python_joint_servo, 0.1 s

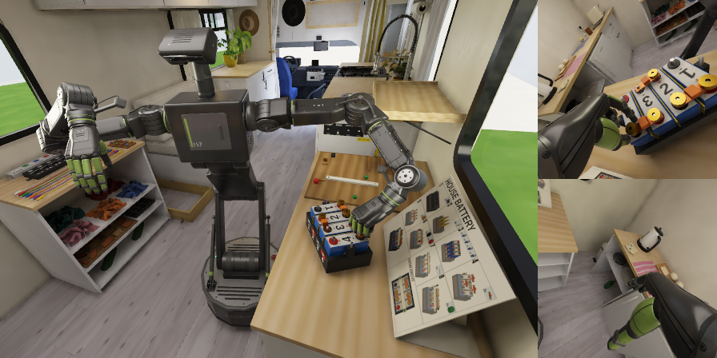R joints 86 63 -46 129 -92 95 -139, 381 -210 382, 0 -1 -100, 92 39 0, 96, tips 15 -12 123, 21 106 124, 4 106 125, -13 107 122, -28 104 102. L joints -35 97 9 74 143 -73 -106, 349 523 135, 0 0 -100, -24 97 0, 4, tips 0 -33 124, 30 -58 125, 7 -44 70, -10 -42 61, -21 -40 57. Torso joints 458. Base. Camera 912 309 726, -82 -10 -56, -7 100 -7
right.servo_j([1.497, 1.091, -0.810, 2.251, -1.602, 1.660, -2.429])
right.gripper.move(0.096)
right.move_thumb(0.015, -0.012, 0.123)
right.move_index(0.021, 0.106, 0.124)
right.move_middle(0.004, 0.106, 0.125)
right.move_ring(-0.013, 0.107, 0.122)
right.move_little(-0.028, 0.104, 0.102)
left.servo_j([-0.608, 1.701, 0.159, 1.289, 2.497, -1.278, -1.855])
left.gripper.move(0.004)
left.move_thumb(0.000, -0.033, 0.124)
left.move_index(0.030, -0.058, 0.125)
left.move_middle(0.007, -0.044, 0.070)
left.move_ring(-0.010, -0.042, 0.061)
left.move_little(-0.021, -0.040, 0.057)
torso.move(0.458)
base.move(0.000, 0.000, 0.000)

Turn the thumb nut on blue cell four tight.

right.servo_j([1.498, 1.092, -0.809, 2.252, -1.601, 1.660, -2.428])
left.servo_j([-0.604, 1.698, 0.157, 1.290, 2.493, -1.280, -1.855])
left.gripper.move(0.013)
left.move_thumb(0.010, -0.026, 0.124)
left.move_index(0.021, -0.066, 0.125)
